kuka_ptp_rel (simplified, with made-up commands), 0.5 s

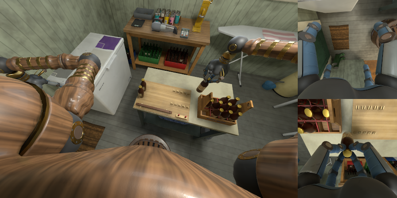R joints 57 101 -109 105 96 -69 4, 662 -343 276, 0 0 -100, 75 66 0, 19, tips 0 -19 177, 19 0 178, 0 20 178, -19 0 178. L joints 19 69 85 97 -70 -97 13, 334 811 236, -1 0 -100, 61 -80 0, 195, tips 0 110 179, 110 0 179, 0 -110 179, -110 0 179. Torso joints 459. Base. Camera 101 13 883, 45 9 -89, 19 -98 0

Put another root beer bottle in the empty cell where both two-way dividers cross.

R: PTP_REL {A1 11.84, A2 0.48, A3 -0.93, A4 1.02, A5 -0.10, A6 1.14, A7 -11.03}
R: GRIP(4.9)
L: PTP_REL {A1 -0.01, A2 0.05, A3 -0.06, A4 -0.02, A5 -0.08, A6 -0.04, A7 0.04}
SET_torso({t1 -1.0})
